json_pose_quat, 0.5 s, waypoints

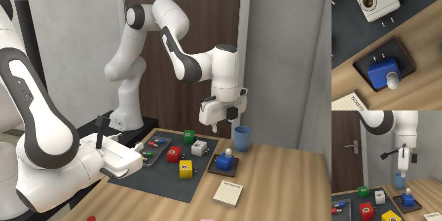R 493 -227 226, 25 96 8, 97 -26 1, 66. L 663 110 161, 1 0 -100, 46 89 1, 56. Camera 895 -734 577, -45 81 -38, 88 47 -3
{"right": {"position": [0.493, -0.227, 0.226], "rotation": [0.446, -0.537, -0.416, -0.583], "gripper": 0.066}, "left": {"position": [0.663, 0.110, 0.161], "rotation": [0.003, 0.239, 0.971, 0.002], "gripper": 0.056}}

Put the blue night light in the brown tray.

{"right": {"position": [0.494, -0.227, 0.226], "rotation": [0.449, -0.536, -0.412, -0.584]}, "left": {"position": [0.655, 0.111, 0.171], "rotation": [-0.001, 0.239, 0.971, 0.002]}}
